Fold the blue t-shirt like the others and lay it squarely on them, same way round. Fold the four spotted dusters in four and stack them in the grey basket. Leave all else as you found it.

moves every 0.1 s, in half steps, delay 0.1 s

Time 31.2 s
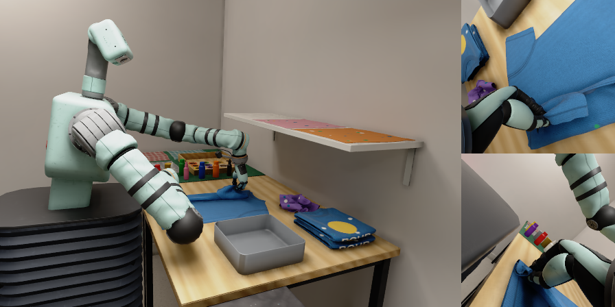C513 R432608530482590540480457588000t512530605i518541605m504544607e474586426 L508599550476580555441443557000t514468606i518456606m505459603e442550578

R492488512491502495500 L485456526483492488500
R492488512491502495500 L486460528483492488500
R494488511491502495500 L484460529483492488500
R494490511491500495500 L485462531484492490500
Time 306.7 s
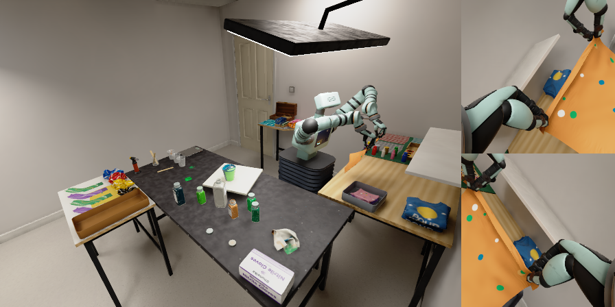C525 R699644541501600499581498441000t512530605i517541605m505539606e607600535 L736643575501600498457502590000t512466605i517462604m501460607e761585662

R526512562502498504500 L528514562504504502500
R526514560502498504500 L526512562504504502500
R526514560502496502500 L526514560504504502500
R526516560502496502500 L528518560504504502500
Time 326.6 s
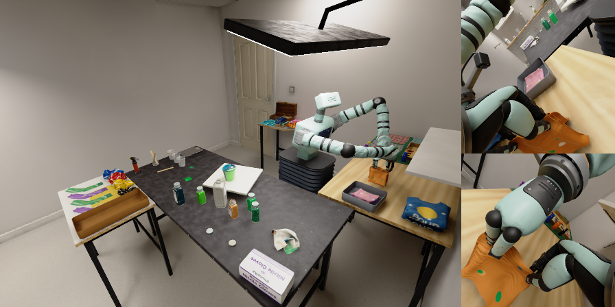C525 R757701561500600500581500558000t513527605i517540605m502540605e666647541 L742701575500600499564501576000t513474604i518462604m504462605e766600636

R478488482 L476488482
R485494489 L485492489
L492496497
hold
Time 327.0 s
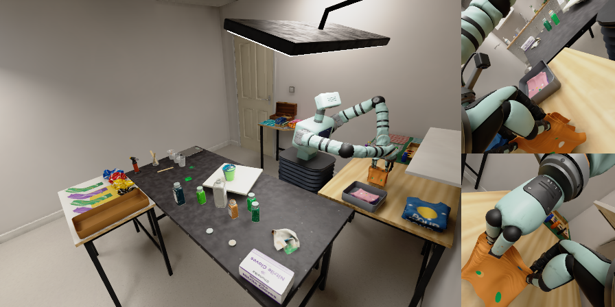C525 R753700557500600500581500558000t513527605i517540605m502540605e663646538 L738699572500600500565500576000t513474604i518462604m504462605e763599634

hold
hold
hold
hold
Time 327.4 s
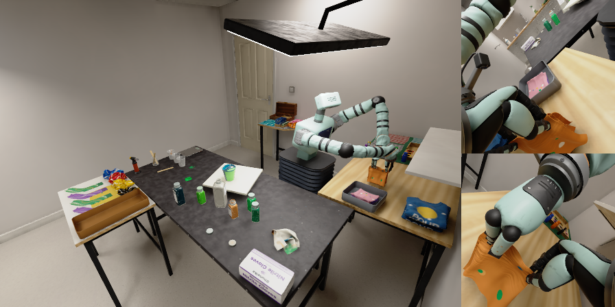C525 R753700557500600500581500558000t513527605i517540605m502540605e663646538 L738700572500600499565501576000t513474604i518462604m504462605e763599634

hold
Le506508499
Le517518506
Le521520512
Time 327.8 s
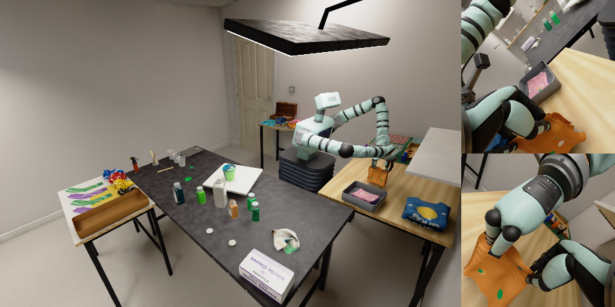C525 R753700557500600500581500558000t513527605i517540605m502540605e663645538 L738699572500600499564500576000t513474604i518462604m504462605e765601635

Le519520510
Le519520510
Le521524512
Le521524514
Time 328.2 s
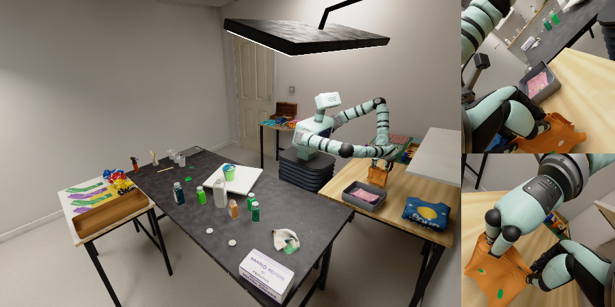C525 R753700557500600500581500558000t513527605i517540605m502540605e663645538 L738699572500600499565501576000t513474604i518462604m504462605e769604638

Le519524512
R496496500 Le519528510
R494496497 L494498497
R487498491 L489498491e503516490
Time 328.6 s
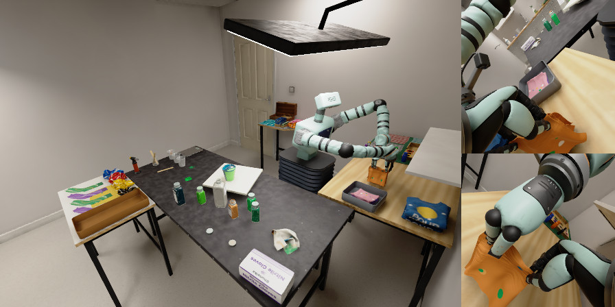C525 R753700557500600500581500558000t513527605i517540605m502540605e663645538 L738700571500600500564500576000t513474604i518462604m504462605e772608640

R478500484 L478498484500502500500
R469500475500502500500 L472500477
R463500469 L465502469500502500500
R458502466500502500500 L461502468
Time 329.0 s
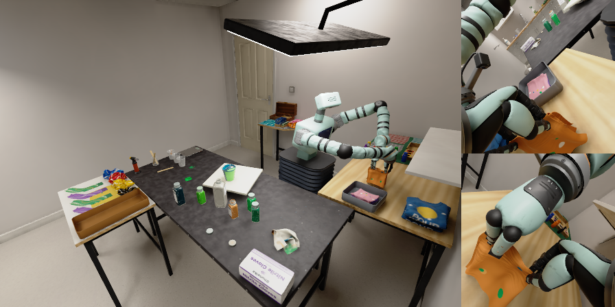C525 R748700553500600500582500558000t513527605i517540605m502540605e657646534 L734700567500600500565500576000t513474604i518462604m504462605e770609634

R458504466500502500500 L458502466500502500500
R458504466500502500500 L458504466
R458504466500502500500e466500483 L461504468498502500500
R458502466500502500500 L461502468498504500500
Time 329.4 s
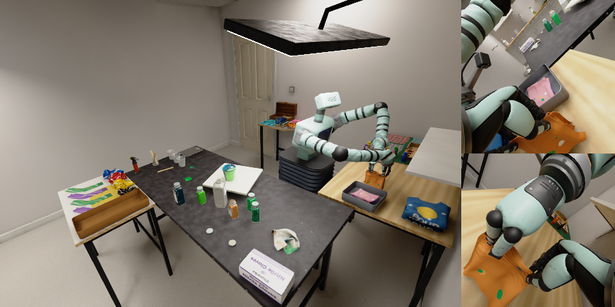C525 R739702545500600500583500556000t513527605i517540605m502540605e648646529 L725702559500600500566500575000t513474604i518462604m504462605e764610625

R458502466500502500500 L461502468
R458504466500504502500 L461504468500502500500
R460502466 L461502468
R460502466500502500500 L461502468498502500500
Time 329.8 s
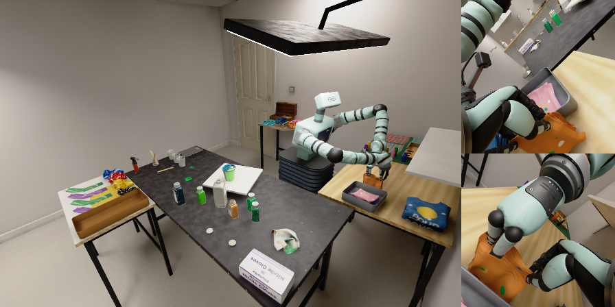C525 R730703537500600500584500554000t513527605i517540605m502540605e640647526 L717703552499600500568500573000t513474604i518462604m504462605e757612616

R459502468 L461502468498504498500
R459504468500502500500 L461504470
R459508468500502498500 L459506470500502498500
R459512470502502498500 L459510470502502498500
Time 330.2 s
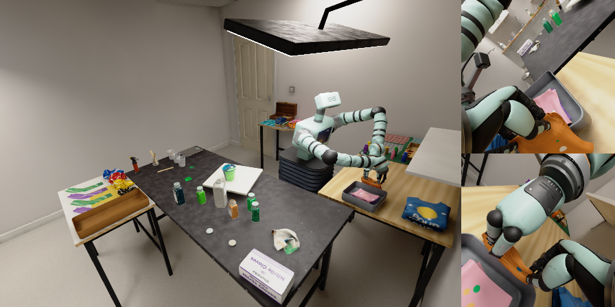C525 R722704529501600500585499553000t513527605i517540605m502540605e630649523 L708704544500600500569500572000t513474604i518462604m504462605e750614609

R461514470504502496500e465512495 L461514472504502498500
R461518472504502496500 L461518474504500496500
R465518475502502496500 L466518477504500496500
R470516481502500496500 L472516481
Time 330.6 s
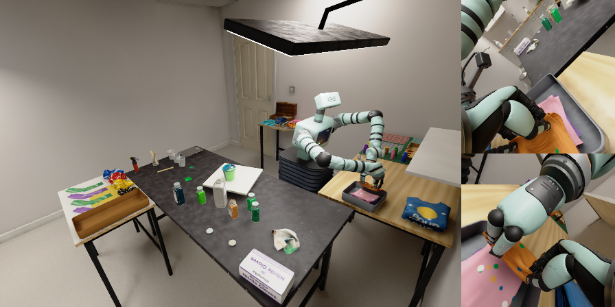C525 R713709522504600503585495552000t513527605i517540605m502540605e622651523 L699708537503600503570495571000t513474604i518462604m504462605e740618602

R481512488 L481510488500500498500
R489506493 L489506495500500498500
R496500500500500500500 L496502500
hold
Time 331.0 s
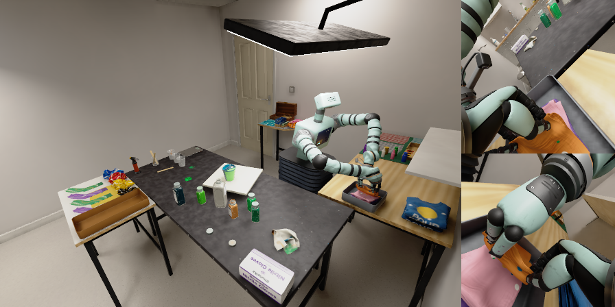C525 R709711519506600503585493552000t513527605i517540605m502540605e620653523 L695711535505600505570494571000t513474604i518462604m504462605e736621600

hold
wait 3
R502496504 L503496506
hold
hold
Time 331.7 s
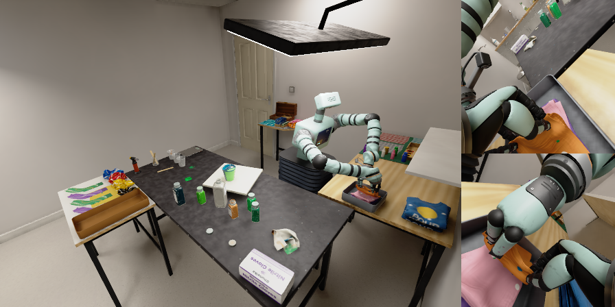C525 R709711519506600504585493552000t513527605i517540605m502540605e620654523 L696711535505600504570494571000t513474604i518462604m504462605e737620600

R500496504
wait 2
R498498502 L498498502
R496500500 L496500500
R489504495 L491506495
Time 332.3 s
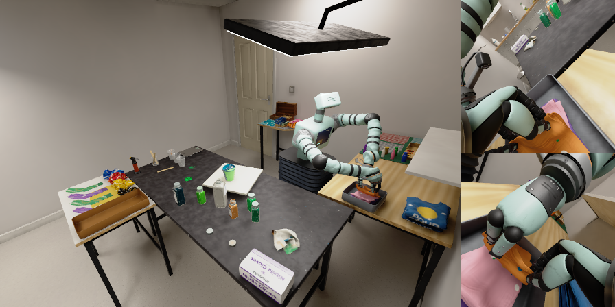C525 R709712519506600504585493552000t513527605i517540605m502540605e619654523 L695711535505600504570494571000t513474604i518462604m504462605e736621600

R485510491 L485510491
R481514488 L481514490
R479516486 L479518488
R479520486 L479520486
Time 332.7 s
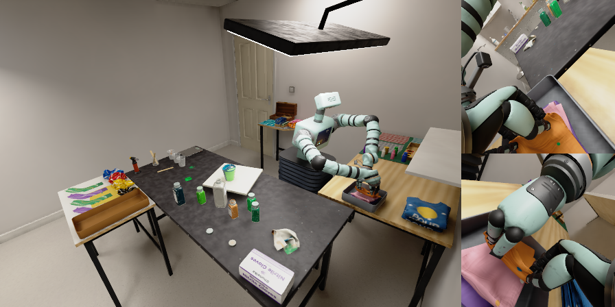C525 R705715517506600504585493552000t513527605i517540605m502540605e617656523 L692715532505600505570494571000t513474604i518462604m504462605e732625597

R481522488 L479520486
R481520490498500502500 L481518490
R483516492 L483518492498500502500
R487512495 L489512495
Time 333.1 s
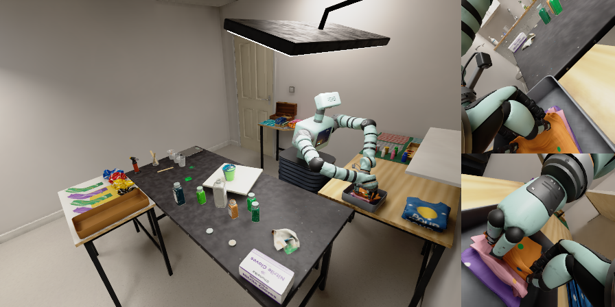C525 R701720513505600503585494552000t512527605i517540605m502540605e615659523 L687720529504600505570494571000t513474604i518462604m504462605e728631595

R494508497 L494506499498500500500
L496502500498500500500
hold
hold
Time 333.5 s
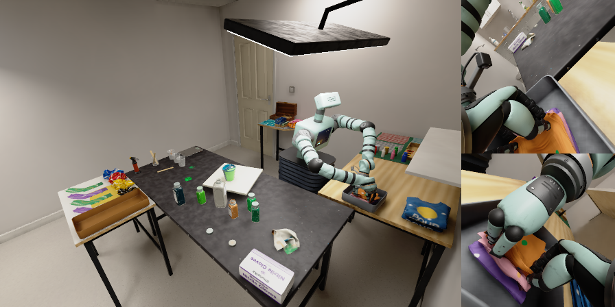C525 R700722512505600503585494552000t512527605i517540605m502540605e614659524 L686722528504600504570495571000t513474604i518462604m504462605e728633594

hold
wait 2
R498496502t502517494i499492496m502498498 Lt502474489i498514492m500505495
Rt501506498i500505500m501507500 Lt501489497i500498499m500492500
Rt500497500i501514501m500512500 Lt500502500i500485501m500483500
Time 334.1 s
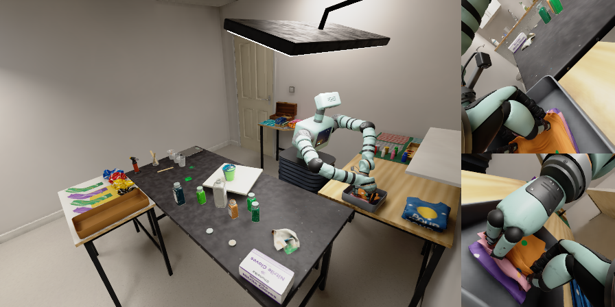C525 R700722512505600503585494552002t512529604i517543605m503544605e614659524 L686722528504600504570495571001t513471604i518458605m502457605e728633594

Rt500494500i501514500m501515500 Lt499505501i500483502m502487501
Rt500492501i501513500m501512500 Lt499508501i500484500m502487500
Rt500496500i500506500m501506500 Lt500505501i500493500m501494500
Rm500501500 Lt500502500i500499499m500497500
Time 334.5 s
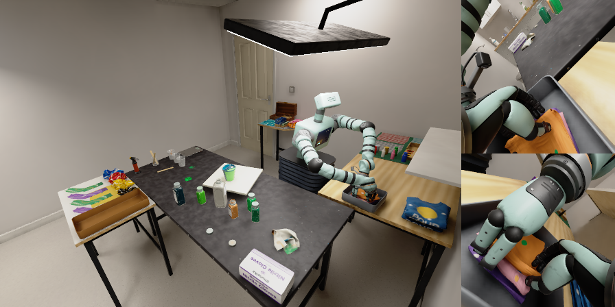C525 R700722512505600503585494552021t512523604i518557605m504557605e614659524 L686722528504600504570495571022t513478604i518442605m504444605e728633594

hold
Ri500499500
R498496502 L498496502
R498496500
R498496500 L498496502
L498496502
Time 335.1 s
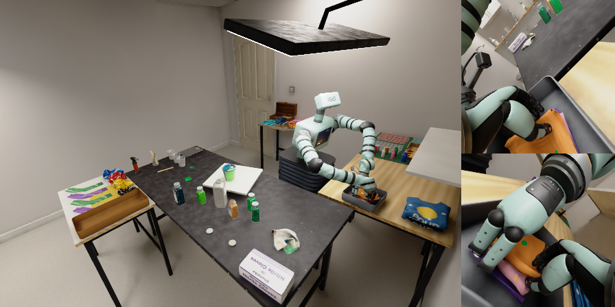C525 R699722512505600503585494552021t513523604i518556605m503556605e614659524 L686722527504600504570495571022t513478604i518443605m504443605e727633594

R498496502 L498494502
R498492502 L498490502
R498486502498500502500 L498486502
R498474500 L498476500
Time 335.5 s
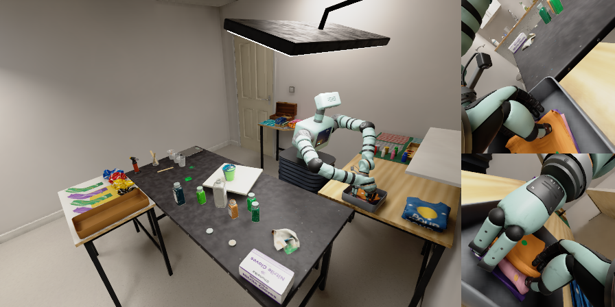C525 R699721512505600503585494552021t513523604i518556605m503556605e614659523 L685721527504600504570495571022t513478604i518443605m504443605e727632594

R496464500 L496464500498500502500
R498456502498500502500e500472496 L498456502496500502500
R500450504e504466496 L500450504496500502500
R507446507498500504500 L505448508498500502500
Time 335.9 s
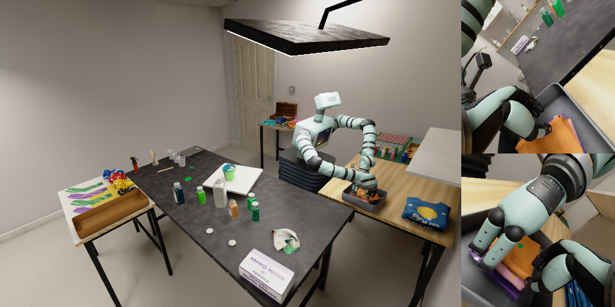C525 R698713511503600502585496552021t513523604i518556605m503556605e613652523 L685713527503600502570497571022t513478604i518443605m504443605e728626596

R511448511498500504500 L511450511498498504500
R513452513498498504500 L513452513496498504500
R517452514498498502500 L515452515
R520454516498498502500 L520454516
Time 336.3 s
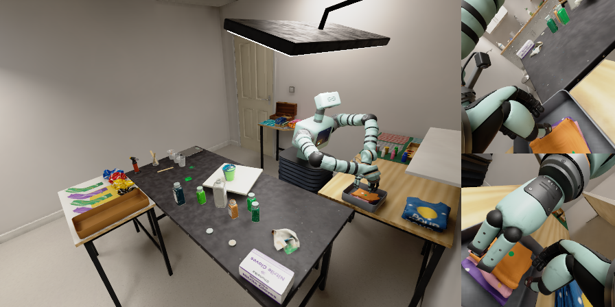C525 R701703513500600500585499553021t513523604i518556605m503556605e615646522 L687703528500600500570500572022t513478604i518443605m504443605e732617599

R520456520 L520456518500498500500
R520460520500498500500 L520462520
R520466518 L520468518500498500500
R515478515 L513476515
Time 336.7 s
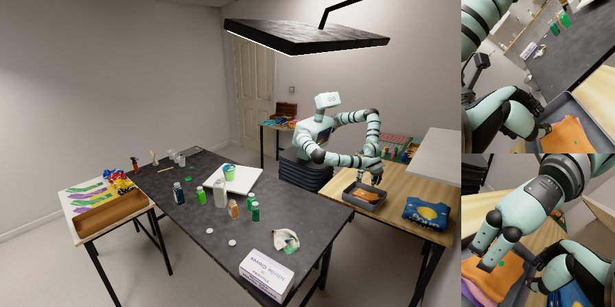C525 R705694517500600500584500554021t513523604i518556605m503556605e618642522 L691694532500600499569500572022t513478604i518443605m504443605e736610604

R509486511 L509486511
R505492506 L505492506
hold
hold
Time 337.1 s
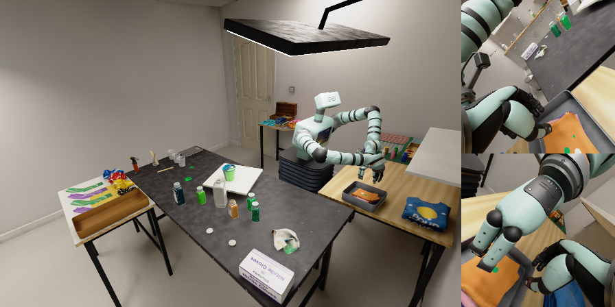C525 R707692518500600500584500554021t513523604i518556605m503556605e619642522 L693692533500600499569500573022t513478604i518443605m504443605e737609605

hold
R498490504500502498500t500497500i500503500m500503500 L505490508500498500500t500503500i500498500m500498500
R498484504500504498500t500496500i500504500m500504500 L512484515498494502500t500504500i500497500m500497500
R496474502502510496500 L518474524494488503500m500497500
